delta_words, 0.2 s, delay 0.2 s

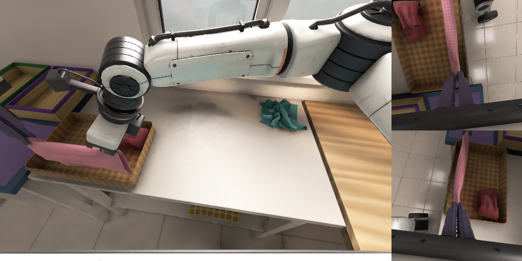R -211 353 218, -46 88 6, 14 0 99, 3. L -452 356 252, 1 100 0, -14 0 -99, 9. Base. Head 0 52. Camera 1296, 0 79 61, 100 0 0

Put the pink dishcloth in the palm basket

R left 34 down 10 near 9 cw 1 open 3 L left 34 down 10 near 8 tipleft 1 close 3 B500500500 E500500
